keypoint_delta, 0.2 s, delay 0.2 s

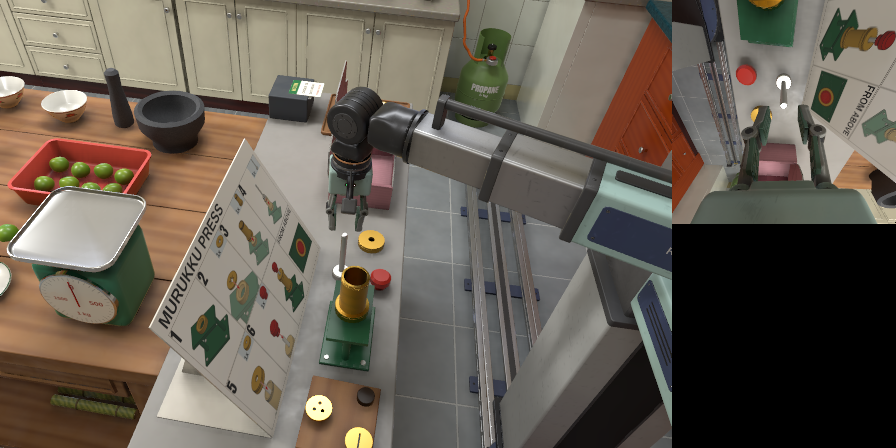R 55 667 693, 0 100 0, -100 0 1, 36. Base. Camera 826, 4 70 72, 100 -5 0

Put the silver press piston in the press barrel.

R500506501500501500500500500 B500500500
